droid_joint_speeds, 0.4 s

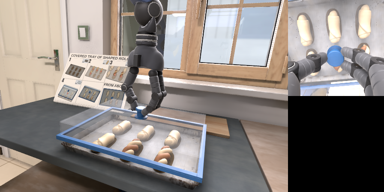R joints 15 131 -58 111 -41 25 -125, 306 -866 126, 1 1 -100, -76 -64 -2, 25, tips 0 -28 176, 15 19 178, -15 20 178. Torso joints 606. Base. Camera -160 -711 281, 92 -31 -24, -31 -95 5

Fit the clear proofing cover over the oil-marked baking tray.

[-0.03, -0.05, 0.00, -0.01, 0.00, -0.04, 0.01, 0.94, 0.000, 0.000, 0.000, 0.000, 0.000, 0.000, 0.000, 0.000, 0.000, 0.000, 0.000, 0.000, 0.000]
